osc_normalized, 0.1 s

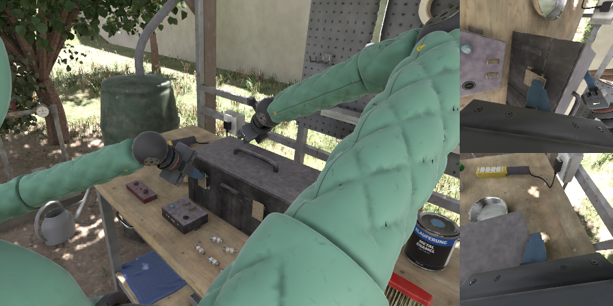R 934 -283 175, 61 31 -73, 61 -77 19, 0. L 747 -139 136, 55 -50 -67, 49 -45 75, 0. Camera -60 -255 602, 90 3 -43, 4 -100 2

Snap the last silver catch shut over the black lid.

[0.032, -0.031, 0.002, 0.000, 0.000, 0.000, 1.00, -0.032, 0.030, 0.000, 0.000, 0.000, 0.000, 1.00]
